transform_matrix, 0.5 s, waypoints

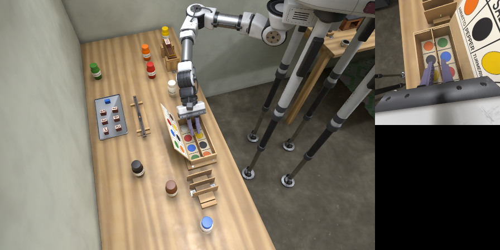R 481 453 871, -33 53 -78, 85 53 1, 18. Base. Camera 356 1015 1755, 15 -55 -82, -96 -26 0
matrix: -0.418 0.848 -0.326 0.481 0.663 0.530 0.529 0.453 0.621 0.005 -0.784 0.871; gripper: 0.018
base: 0.000 0.000 0.000

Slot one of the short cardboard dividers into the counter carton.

matrix: -0.186 0.968 -0.171 0.459 0.727 0.253 0.638 0.481 0.661 -0.006 -0.751 0.901; gripper: 0.028
